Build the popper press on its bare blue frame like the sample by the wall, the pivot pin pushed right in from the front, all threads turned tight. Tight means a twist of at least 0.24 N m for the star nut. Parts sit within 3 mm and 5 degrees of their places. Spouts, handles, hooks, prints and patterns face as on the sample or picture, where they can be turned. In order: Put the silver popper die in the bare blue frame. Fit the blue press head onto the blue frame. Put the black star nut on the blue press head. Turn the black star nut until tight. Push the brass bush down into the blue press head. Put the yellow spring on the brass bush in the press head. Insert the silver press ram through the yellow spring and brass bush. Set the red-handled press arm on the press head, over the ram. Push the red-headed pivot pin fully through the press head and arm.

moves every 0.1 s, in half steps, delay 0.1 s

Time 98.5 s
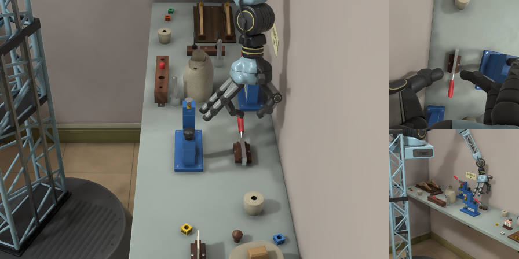C538 R543750586499596473401495489032t500466658i530624657m500522660r470625657e508587656

R500564500499512498500t500505501
R500562500500510500500t500506501
R500552500500508500500
R499540498499506498500t500501500m500499500
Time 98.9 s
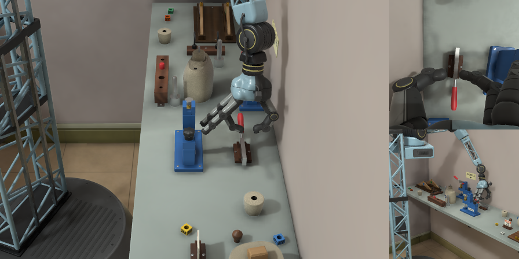C538 R543764586496596472400495498025t500473658i530624657m500521660r470625657e509601657

R498522501t500502499i500499501m500494498r500498501
Rt500501500i500500499m500501500r500500499
Rt500501499m500499499r500501499
Rt500502500i500501499m500503501
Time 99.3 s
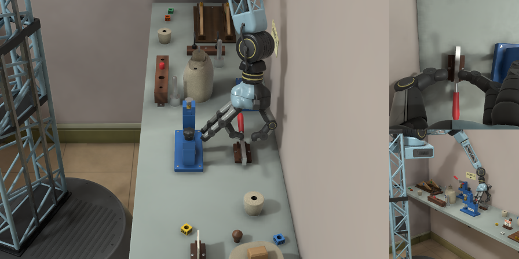C538 R543770586496596472400496500019t500475658i530624657m500518659r470623658e509607658

R499500498i500503497
R491506502502500499500i500503497
R485514504i500505496
R485524504
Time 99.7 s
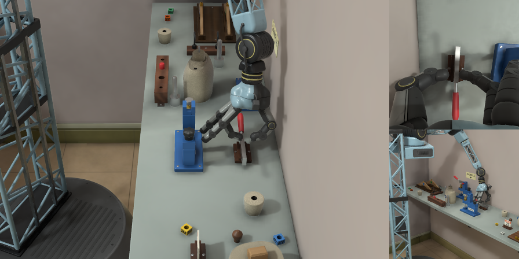C538 R543770586496596472400496500020t500477658i530621661m500520660r470625657e509606657

R490530503
R494528502i500503497
R497522500
R500512500
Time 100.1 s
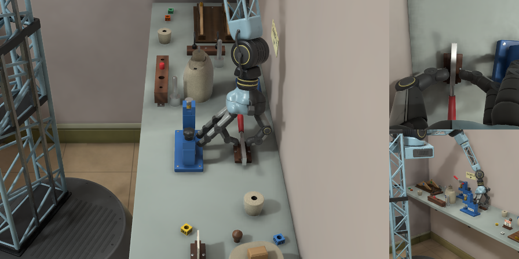C538 R540776587496596472400496500020t500477658i530623658m500521660r470625657e509610656

Ri500503497
hold
hold
Rt500503500i500503498m500496500
